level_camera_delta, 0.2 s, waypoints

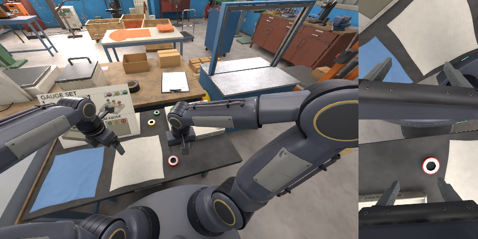R 6 508 264, 0 100 0, -97 0 -23, 80. L -292 467 250, 0 100 1, 91 0 -41, 110. Base. Camera 1426, 0 76 65, 100 0 0

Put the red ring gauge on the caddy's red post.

R463560481500500501500 L444506462499521500500 B500500500
